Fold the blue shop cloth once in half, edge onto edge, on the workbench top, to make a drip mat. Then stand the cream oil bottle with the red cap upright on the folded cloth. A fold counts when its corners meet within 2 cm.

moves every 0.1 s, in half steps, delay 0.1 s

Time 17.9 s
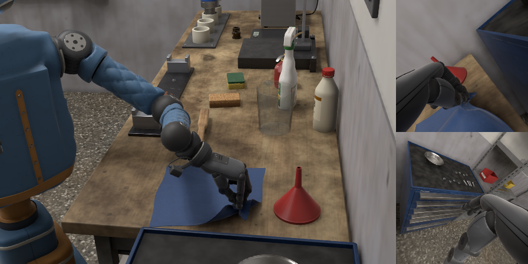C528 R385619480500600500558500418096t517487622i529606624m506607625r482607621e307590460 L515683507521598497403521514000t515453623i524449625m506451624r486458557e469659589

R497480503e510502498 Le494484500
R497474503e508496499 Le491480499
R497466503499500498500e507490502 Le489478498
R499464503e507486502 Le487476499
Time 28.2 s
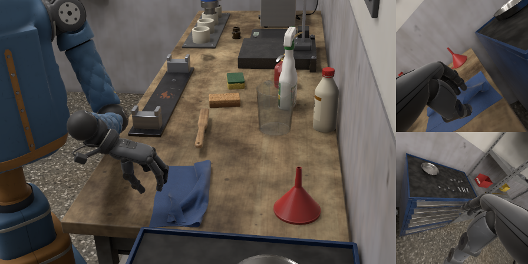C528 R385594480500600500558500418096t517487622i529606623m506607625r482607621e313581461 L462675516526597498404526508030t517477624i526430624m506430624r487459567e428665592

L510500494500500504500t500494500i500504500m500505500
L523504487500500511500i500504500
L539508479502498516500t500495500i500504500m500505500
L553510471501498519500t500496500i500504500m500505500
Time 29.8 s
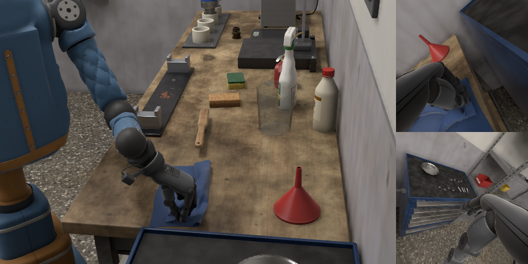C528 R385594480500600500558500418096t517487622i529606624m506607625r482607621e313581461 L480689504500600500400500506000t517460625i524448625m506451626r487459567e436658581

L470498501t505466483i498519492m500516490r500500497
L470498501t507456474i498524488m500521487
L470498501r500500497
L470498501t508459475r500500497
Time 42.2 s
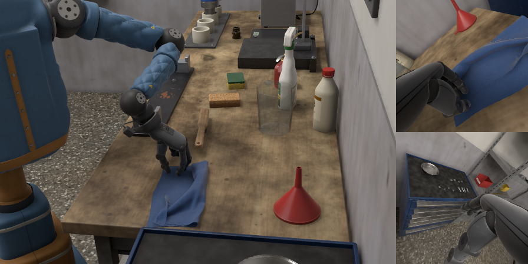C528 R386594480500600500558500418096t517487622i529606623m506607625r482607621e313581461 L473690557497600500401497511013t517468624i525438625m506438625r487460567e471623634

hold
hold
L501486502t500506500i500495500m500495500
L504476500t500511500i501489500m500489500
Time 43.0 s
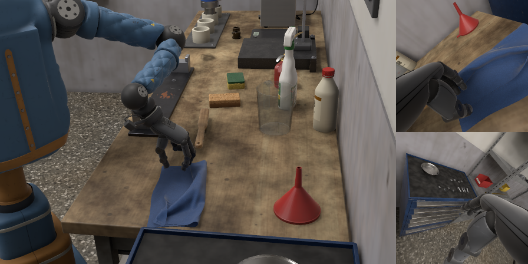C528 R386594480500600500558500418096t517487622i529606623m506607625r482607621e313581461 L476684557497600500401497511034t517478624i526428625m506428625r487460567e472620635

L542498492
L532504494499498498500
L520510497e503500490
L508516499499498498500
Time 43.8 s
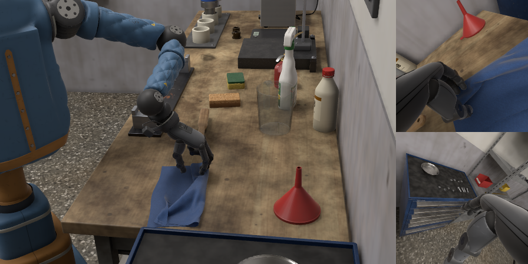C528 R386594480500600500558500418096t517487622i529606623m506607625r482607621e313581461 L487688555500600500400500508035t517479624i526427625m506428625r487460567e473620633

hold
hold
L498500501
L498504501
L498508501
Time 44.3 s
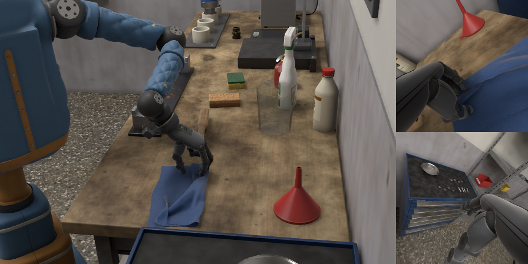C528 R386594480500600500558500418096t517487622i529606623m506607625r482607621e313581461 L487689555500600500400500508035t517479624i526427625m506428625r487460567e472621633

L497506499
L496504500
hold
Lm500499500
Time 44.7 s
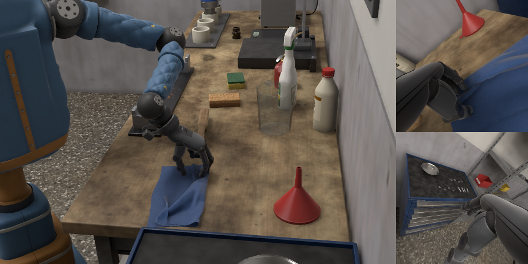C528 R385594480500600500558500418096t517487622i529606623m506607625r482607621e313581461 L487690555500600500400500508035t517479624i526428625m506428625r487460567e472621633

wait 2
L496502501t500505500i501494500m500494500
Lt501507500i501491500m500491500
Lt501508500i501491500m500491500
Lt501507500i501492500m500493500
Lt500506500
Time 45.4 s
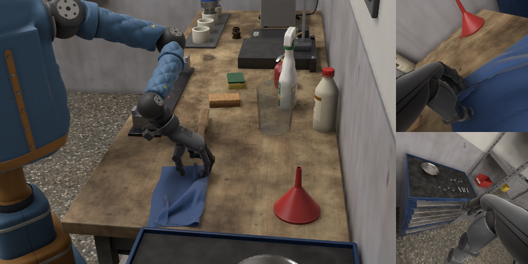C528 R385594480500600500558500418096t517487622i529606624m506607625r482607621e313581461 L487690555500600500400500508045t517483624i526422624m506421624r487460567e472621633

hold
Lt500499500i500498500m500498500
Lt500492499i500503500m500502500r500500499
Lt500485499i500506500m500506500r500500497
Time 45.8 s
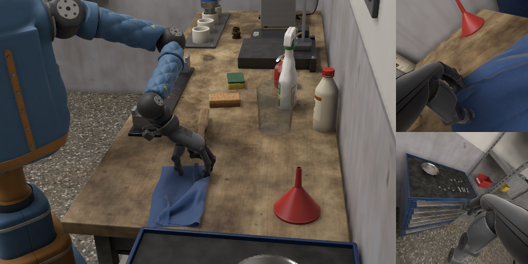C528 R385594480500600500558500418096t517487622i529606623m506607625r482607621e313581461 L487690555500600500400500508052t517487623i527419624m506418624r487460567e472621633

Lt501479497i499510499m500509499
L496500501m500508499r500500497
Lt501492499i499507500r500500497
Lt500500501m500503500r500500497
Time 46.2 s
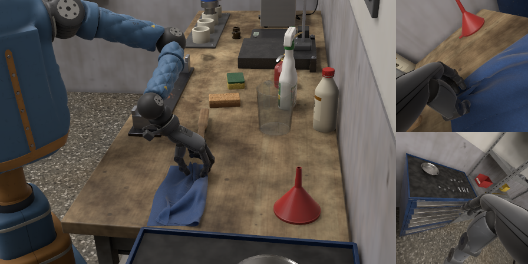C528 R386594480500600500558500418096t517487622i529606623m506607625r482607621e313581461 L487690555500600500400500508024t518467621i526428624m506426623r487460564e472621633

Lt499504502r500500497
Lm500501501r500500497
Lt499503501m500501501r500499498
hold
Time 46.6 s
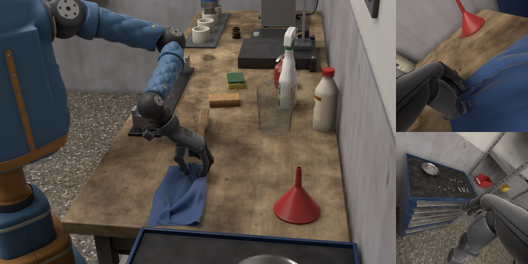C528 R386594480500600500558500418096t517487622i529606623m506607625r482607621e313581461 L487690555500600500400500508025t517470623i526429624m506428624r487460560e472621633

Lr500499501
Lt500502500r500500502
Lt500508501i500496501m500495501r500500504
Lt500515501i501490501m500490501r500501505
Lt500517500i501488500m500488500r500501505
Lt500515500i501488500m500490500
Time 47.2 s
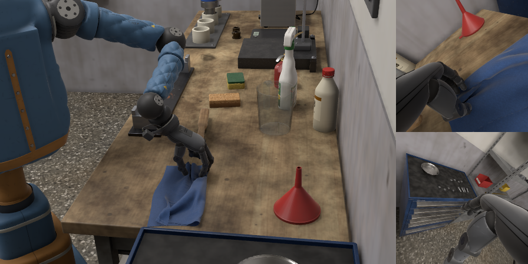C528 R385594480500600500558500418096t517487622i529606623m506607625r482607621e313581461 L487690555500600500400500508034t517477624i526427625m506426624r487459563e472621633

Lt500511500i501491500m500492500r500500502
Lt500508499i501493499
Lm500496500
Lt500501500i500497500
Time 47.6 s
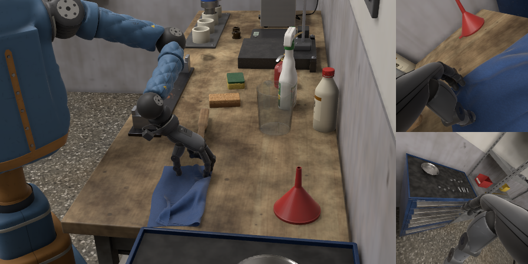C528 R385594480500600500558500418096t517487622i529606623m506607625r482607621e313581461 L487690555500600500400500508060t517492624i527416625m506416624r487460566e472621633

Lt500497501i500501501m500499501
Li500503501m500500501r500500499
hold
Lt500498500
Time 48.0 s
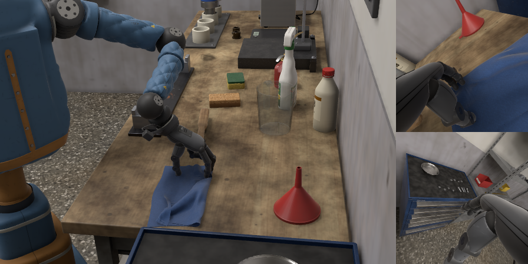C528 R385594480500600500558500418096t517487622i529606624m506607625r482607621e313581461 L487690555500600500400500508061t517492624i527414625m506415624r487460567e472622633

Lr500500499
hold
Lt500501500i500499500m500498500
Lt500504500i500497500m500496500r500500501
Li500496500
Lt500504500m500496500
Lt500503500i500497500m500496501r500500501
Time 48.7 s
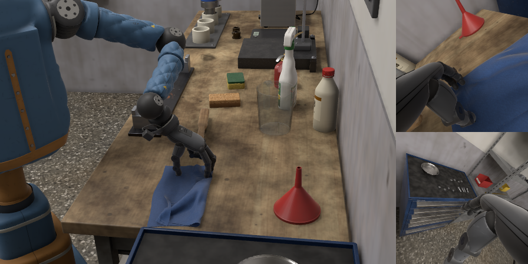C528 R385594480500600500558500418096t517487622i529606624m506607625r482607621e313581461 L487690555500600500400500508063t517493624i527413625m506414624r487460566e472622633

Lt500503500
Lt500503500
Lt500503499m500497500
Lm500497500
Lt501500500m500500501
Lt500498500m500502500r500500499
L498498501500500500500i500501500
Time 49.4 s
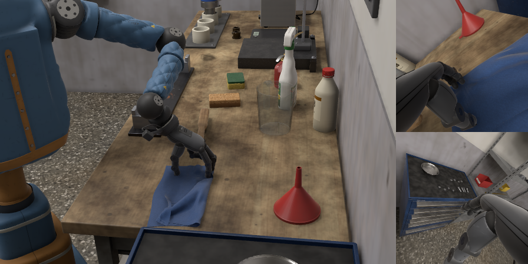C528 R385594480500600500558500418096t517487622i529606623m506607625r482607621e313581461 L487690555500600500400500508069t517497623i527411625m506412624r487460567e472622633

L498488501t500499500m500501500
L496472501t500501500i500499500m500499500
L483458496t500502500i500498500m500496500r500500501
L464456484500504500500t500502500
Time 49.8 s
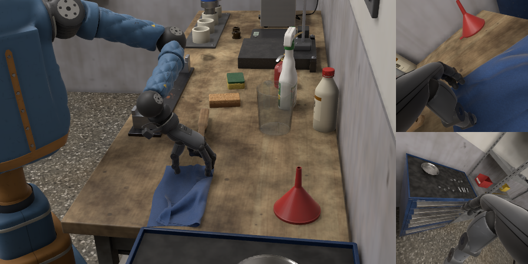C528 R386594480500600500558500418096t517487622i529606623m506607625r482607621e313581461 L487688555500600500400500508067t517495623i527411625m506413624r487460566e472621633

L442460471501506502500
L424468463501506502500
L418474461500506500500
L422476464500506500500
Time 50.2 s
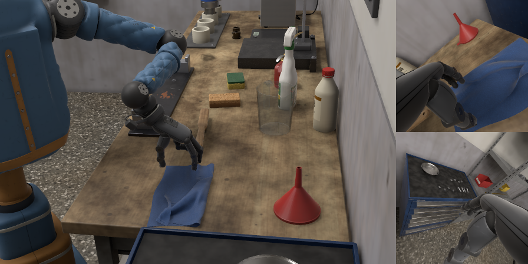C528 R386594480500600500558500418096t517487622i529606624m506607625r482607621e313581461 L475680549499600500401499511071t517497623i528410625m506409624r487460567e473623628

L435478469500504500500e494526446
L451484478500502500500e496516456
L472490487500502500500
hold
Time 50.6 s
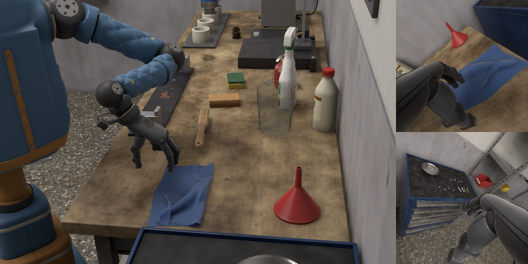C528 R385594480500600500558500418096t517487622i529606624m506607625r482607621e313581461 L462676542500600500401500515071t517497623i528410625m506409624r487460567e471629617

hold
Lt500498500m500501500
L510502494t500494500i500504500m500505500
L524506484500498500500
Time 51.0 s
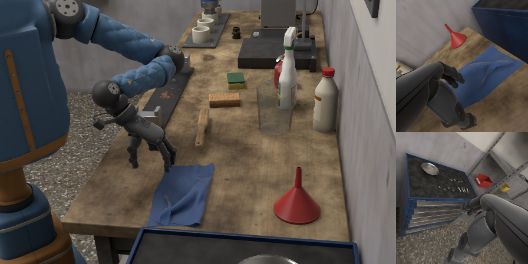C528 R385594480500600500558500418096t517487622i529606623m506607625r482607621e313581461 L461675541499600500401499515070t517496623i528410625m506410624r487460567e471630616

L539510474i500504500m500505500
L551514465500496500500t500499500i500499500m500501500
L561516459t500494500i500502500m500503500r500500499
L563518458498496501500t500499500m500501500r500501500
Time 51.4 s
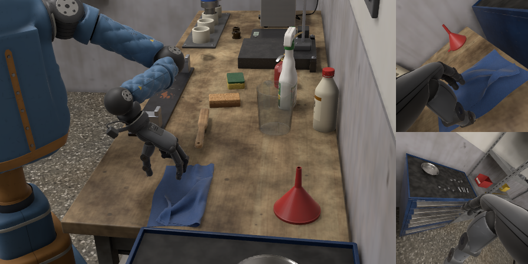C528 R386594480500600500558500418096t517487622i529606623m506607625r482607621e313581461 L471679535499600501401499513061t517491623i527413625m506415624r487460567e471630613

L557516465497496499500t500496500i500502500m500502500r500500499
L546514469499496498500t500502500i500502500m500500501r500500501e501498474
L531518480m500500501
L515524490m500499500
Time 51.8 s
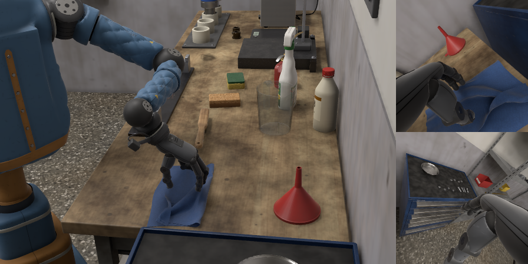C528 R386594480500600500558500418096t517487622i529606623m506607625r482607621e313581461 L483683527499600500401499510057t517489623i527415625m506416625r487460567e471630608

L505526496m500500499
L500524500
L499514503
hold
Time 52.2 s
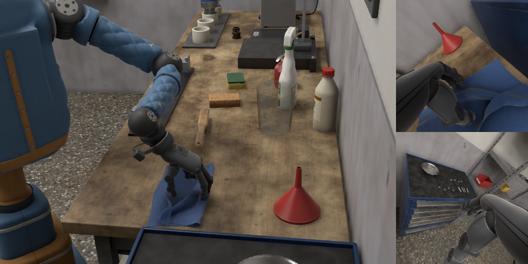C528 R385594480500600500558500418096t517487622i529606624m506607625r482607621e313581461 L484689526499600500401499510058t517490623i527416625m506416624r487460567e470632607

hold
hold
L498500501
L498506501
L496508501
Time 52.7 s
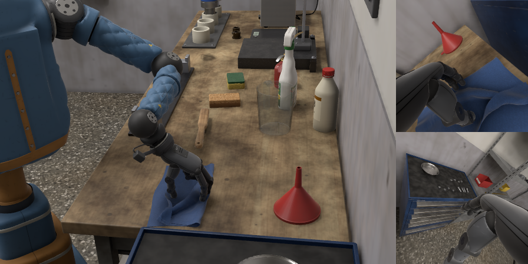C528 R385594480500600500558500418096t517487622i529606624m506607625r482607621e313581461 L485689526499600500401499510058t517490623i527416625m506416624r487460567e470632607

L496506501
Lt500506500i501494500m500494501
Lt500511500i501488499m500487500
L498502501t500513500i501486499m500486500
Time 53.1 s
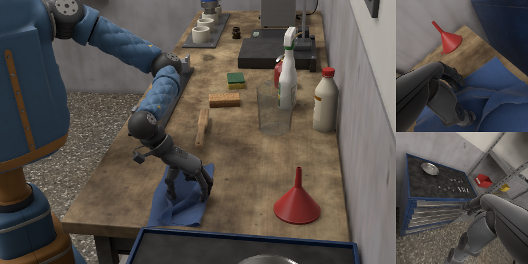C528 R385594480500600500558500418096t517487622i529606623m506607625r482607621e313581461 L484690526500600500400500510062t517493623i527414625m506414624r487460567e470633607

Li501488499m500487500
Lt500506499i500496500m500491500
Lt500503500i500502501
Lt500499500i500504501m500501501r500500499
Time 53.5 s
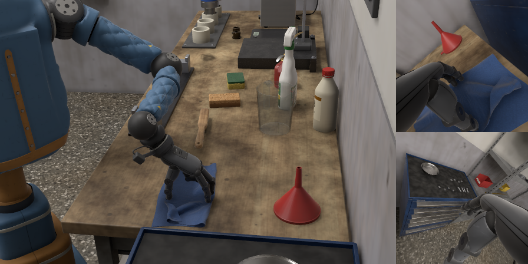C528 R385594480500600500558500418096t517487622i529606623m506607625r482607621e313581461 L484690526500600500400500510085t517504623i528401624m506403624r487460567e470633607

Lt500497501m500504501
Li500502500r500500498
hold
hold
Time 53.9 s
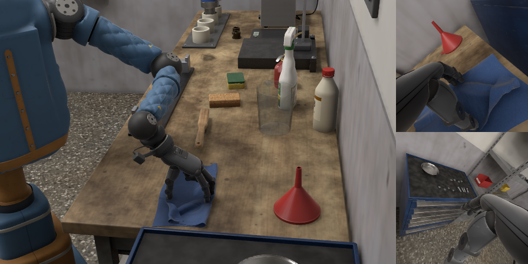C528 R385594480500600500558500418096t517487622i529606623m506607625r482607621e313581461 L485690526500600500400500510082t517502624i528405625m506403624r487460566e470633607

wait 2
L496482501
L491464504
L474456510500502500500t500501500i500499500m500499500r500500501
L449458518500506500500i500498500m500498500
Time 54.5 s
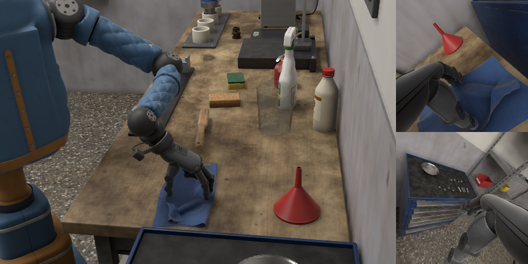C528 R386594480500600500558500418096t517487622i529606623m506607625r482607621e313581461 L484687526500600500401500510080t517501624i528405625m506406625r487460565e470632607

L428462524500508500500
L413470525501510502500r500500501
L411474526501510502500
L418476525500510500500e497504497
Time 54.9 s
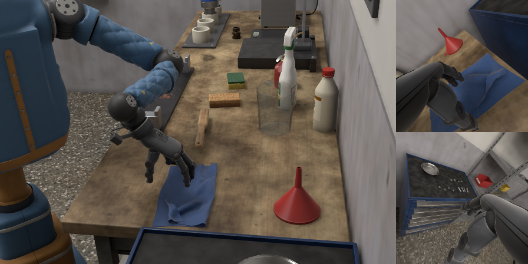C528 R385594480500600500558500418096t517487622i529606624m506607625r482607621e313581461 L470679531499600500401499516083t517503624i528404625m506404625r487460566e470631610

L437482520500508500500
L458488512501504502500
L477494507501502502500
hold
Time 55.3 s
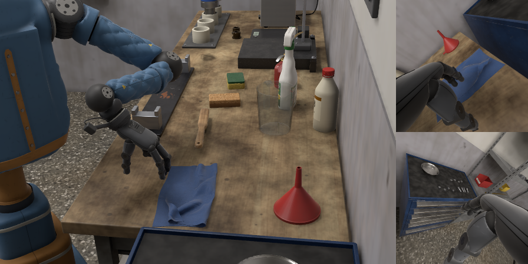C528 R385594480500600500558500418096t517487622i529606624m506607625r482607621e313581461 L456675535499600500402499521083t517503624i528404625m506404625r487460567e470633609

hold
hold
L506498493500498500500t500496500i499506500m500505500
L513498484500496500500t500491500i499511500m500511500
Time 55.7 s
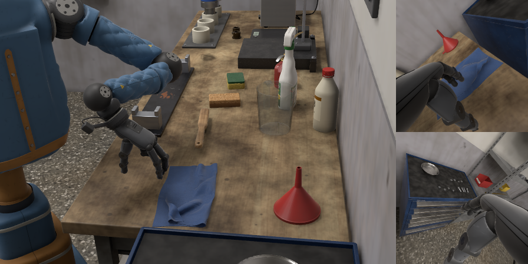C528 R385594480500600500558500418096t517487622i529606624m506607625r482607621e313581461 L455675535499600500402499521083t517503624i528404625m506404625r487460567e470633609

L522498474500492500500t500490500i499512500m500512500
L530500467500488500500t500491500i499512500m500512500
L537500458500486500500t500491500i499512500m500512500
L544500453500486500500t500491500i499512500m500512500
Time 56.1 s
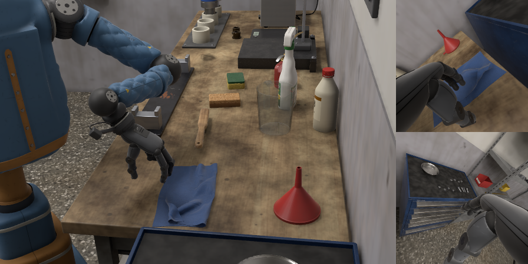C528 R385594480500600500558500418096t517487622i529606624m506607625r482607621e313581461 L461676529499600500401499514058t517492624i527418625m506418625r487460567e469633605

L546502452500484500500t500492500i499512500m500512500e495496455
L546500452499484498500t500491500i499512500m500513500e495494453
L545500450499484498500t500491500i499506500m500508500e491494450
L545500450500484500500t500489500i499506500m500506500
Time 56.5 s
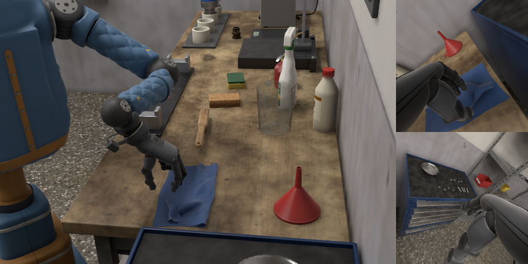C528 R385594480500600500558500418096t517487622i529606624m506607625r482607621e313581461 L472677518498600501400498502033t517482624i525433625m506433625r487460567e468633596

L543502456500484500500i500501500m500501500
L538502460499486498500t501490498i499508499m500507498r500500499
L527504470499488498500t500498500i500502500m500501500r500499500
L519504482499490498500t500495499i500503499m500502499r500500499
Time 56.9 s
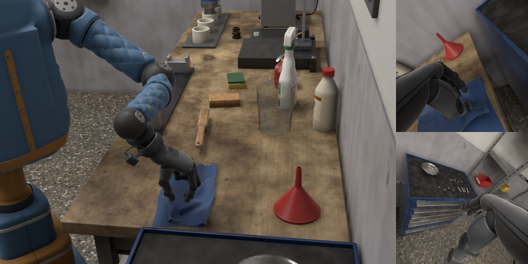C528 R385594480500600500558500418096t517487622i529606623m506607625r482607621e313581461 L481678508498600501400498491016t517471623i525438625m506438624r487460566e465632585

L513510489t501486496i500505498m500505498r500500498
L511514489t500498500i500499500m500499500r500500501
L508520493r500500501
L504522494t499507502
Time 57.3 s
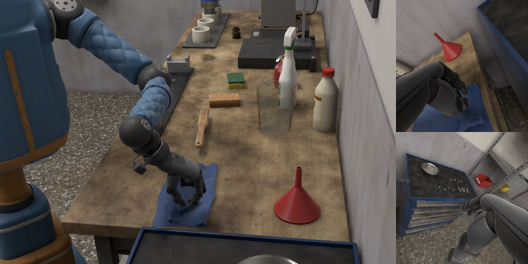C528 R385594480500600500558500418096t517487622i529606623m506607625r482607621e313581461 L485681505498600501401499488007t517464622i525441624m506440623r487460566e463632581

L499522498
L498522501i500499500
L499520503498498501500
L499516503
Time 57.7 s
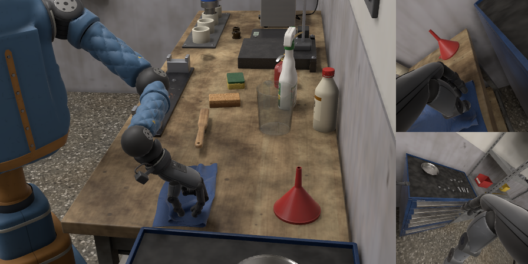C528 R385594480500600500558500418096t517487622i529606623m506607625r482607621e313581461 L485687504498600501401499488015t517469624i525438624m506438624r487460567e462634580

L499508503500500500500
hold
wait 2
L498500501
L498504501
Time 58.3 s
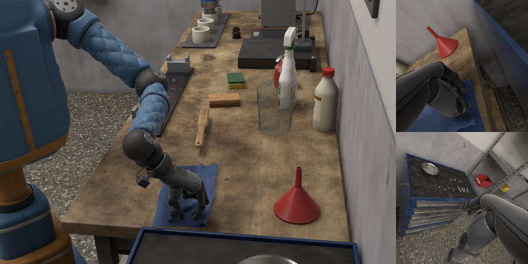C528 R385594480500600500558500418096t517487622i529606623m506607625r482607621e313581461 L485689504498600500401498487015t517469624i525437624m506438624r487460567e461635580

hold
hold
L496498501t500503500i500498500m500497500
L496500501
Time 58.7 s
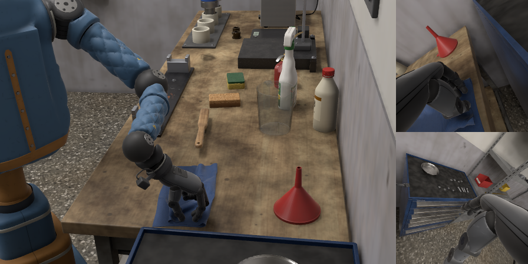C528 R385594480500600500558500418096t517487622i529606623m506607625r482607621e313581461 L485689504498600500401498487015t517469624i525437624m506438624r487460567e461635580

L494502502t500505500i500495500m500495500
L492500501
L492500501t500507500i501494500m500495500
L494500500t500507500i500495500
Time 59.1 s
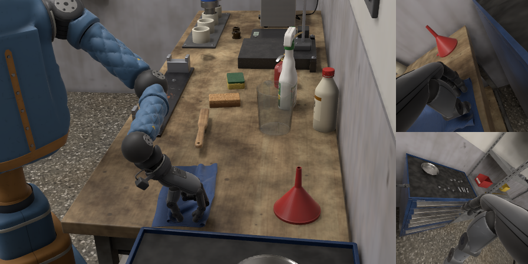C528 R385594480500600500558500418096t517487622i529606623m506607625r482607621e313581461 L484690504498600500401498487022t517472623i525434624m506433624r487460567e460635580

L494500500t500510500i501493500m500495500
L492502501t500509501i501493501
Lt500510501i501492501m500495501
L493500503t500509501i501492501
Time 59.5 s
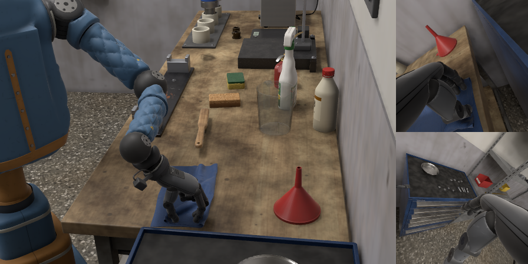C528 R385594480500600500558500418096t517487622i529606624m506607625r482607621e313581461 L483690504498600500401498487034t517479623i526428624m506428624r487460567e460636579

L493502503t501510500i501490500m500495500
L494502502t501508500
L494502502t500508499i501491499m500494499
L494502502i501492500m500495500
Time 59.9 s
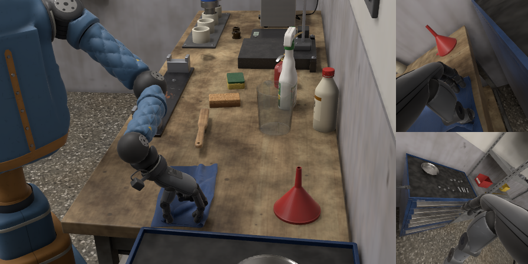C528 R385594480500600500558500418096t517487622i529606623m506607625r482607621e313581461 L482690503498600500401498487049t517488624i526421625m506423624r487460567e460636579

Lm500495500
L497502503t500499500i500498500m500498500
Lt500496500i500502500m500501500r500500499
Lt500495500i500503500
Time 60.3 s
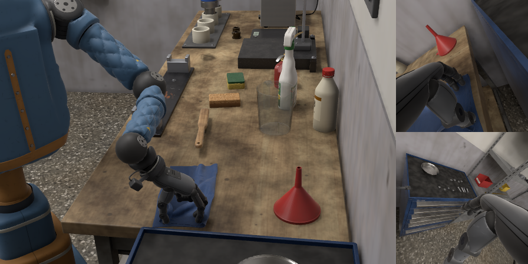C528 R385594480500600500558500418096t517487622i529606623m506607625r482607621e313581461 L481690503499600500401499487059t517492623i527416624m506418624r487460567e459636579

Lt500496501
Lr500500499
hold
L499502503t500498500
L499502503t500499500
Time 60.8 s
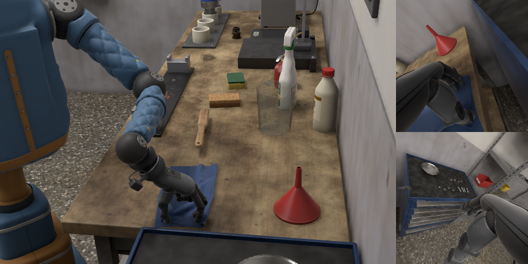C528 R385594480500600500558500418096t517487622i529606624m506607625r482607621e313581461 L481690503498600500401499487053t517488624i527418624m506420624r487460565e459636579

L494502502t500500499i500500501m500499501r500500501
L493502503t500503500i500497501m500495501
L493504503t500501500i500500501m500498500
L493504503t500507500i500495500m500493500r500500501
L493504503t500503500i500499499m500496500
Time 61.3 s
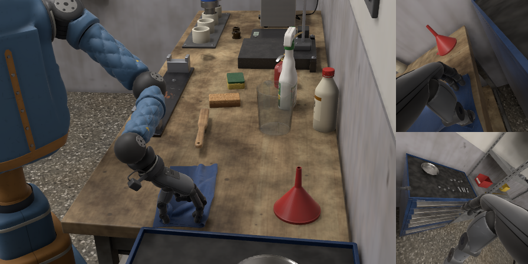C528 R385594480500600500558500418096t517487622i529606623m506607625r482607621e313581461 L481690503499600500401499487057t517490624i527416625m506417625r487460566e459636579

L492504501t500509500i501493499m500490500
Lt500505500i500497499m500495500
L493502503t500510500i501492500m500490500
L494502502t500509499i501492500m500490500
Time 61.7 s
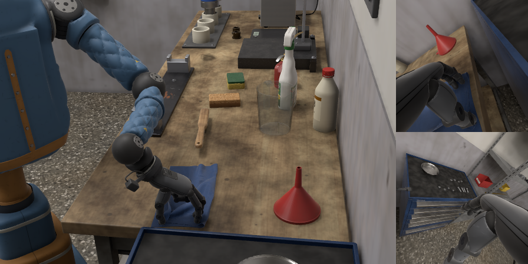C528 R385594480500600500558500418096t517487622i529606623m506607625r482607621e313581461 L479690503499600500401499487069t517496624i527411624m506411624r487460567e459637579

Lt500508499m500491500
Lt500503499m500493500
L500500504t500498500i500501500m500499500
Lt500496501i500503501m500503501r500500499
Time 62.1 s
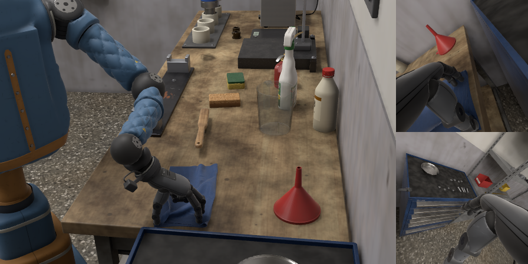C528 R385594480500600500558500418096t517487622i529606623m506607625r482607621e313581461 L479690503499600500401499487085t517504623i528403624m506403624r487460567e459637579

Lt500496501m500504501
Lm500504501
Li500502500r500500499
L499496503500500500500
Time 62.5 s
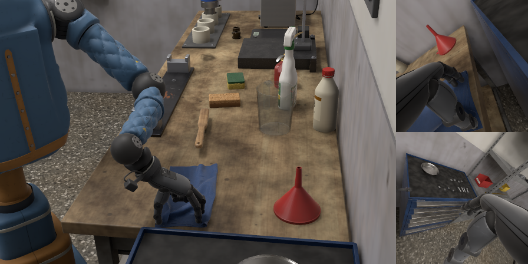C528 R385594480500600500558500418096t517487622i529606623m506607625r482607621e313581461 L479690503499600500401499487079t517500624i528405625m506405624r487460566e459637579

L499492503m500501500
L499486503t500498500i500501500m500503500r500500501
L499480503t500492500i499506500m500508500
L499478503t500489500i499511500m500512500
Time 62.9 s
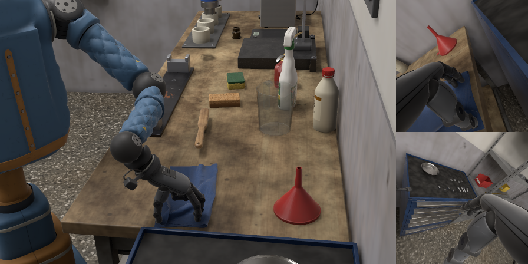C528 R385594480500600500558500418096t517487622i529606623m506607625r482607621e313581461 L479688503499600500401499487076t517499624i528407625m506408624r487460566e459636579

L503482503t500489500i499511500m500512500r500500501
L508486503t500490500i499511500m500512500
L510492503t500490500i499511500m500512500
L512494504t500491500i499511500m500505500
